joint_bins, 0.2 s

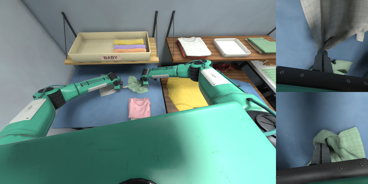R joints 65 26 -106 72 59 -53 -19, 653 -180 26, 23 -4 -97, -96 15 -23, 2. L joints 58 21 -94 74 56 -52 -36, 643 62 46, 25 -17 -95, 95 -12 27, 2. Torso joints 792. Base. Camera 122 -12 806, 49 -9 -87, -18 -98 0

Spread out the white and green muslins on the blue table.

128 128 128 128 128 128 128 0 128 138 128 150 106 129 146 2 128 128 128 128
